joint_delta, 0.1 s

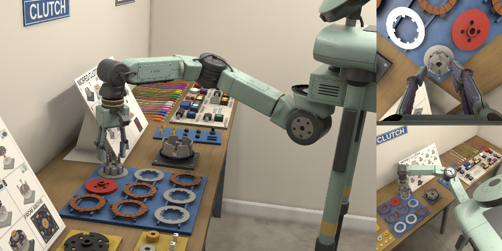R joints 8 108 -91 78 -72 92 -82, 725 310 890, 0 0 -100, 47 88 0, 55. Torso joints 582. Base. Camera -13 1371 1426, 40 -86 -32, -89 -44 6

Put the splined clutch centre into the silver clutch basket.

R501498499504499497502500 B500500500
